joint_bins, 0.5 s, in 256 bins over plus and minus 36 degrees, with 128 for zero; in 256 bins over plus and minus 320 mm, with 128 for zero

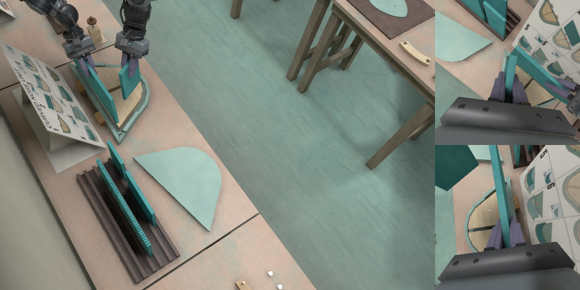R joints 60 40 -85 114 -49 -35 -84, 454 -46 176, 36 39 -85, 72 -69 0, 16. L joints 101 34 -111 119 -63 -23 -22, 486 112 274, 41 -10 -91, -24 -97 0, 16. Torso joints 558. Base. Camera 1258 460 1295, -49 -1 -87, -20 98 10

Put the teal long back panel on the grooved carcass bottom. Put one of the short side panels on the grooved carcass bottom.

114 128 119 117 156 124 102 0 110 122 121 109 145 116 111 0 128 128 128 128
